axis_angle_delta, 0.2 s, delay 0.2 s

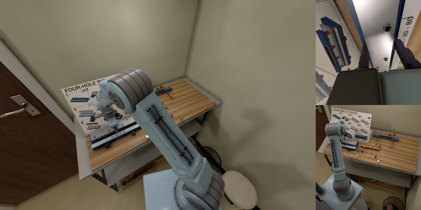R 476 352 65, 0 0 -100, -94 -33 1, 54. Head -12 45. Camera 20 168 642, 69 -14 -71, -20 -98 0

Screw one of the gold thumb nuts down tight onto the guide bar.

position: 0.2 -0.1 1.8
head: 0.1 0.0
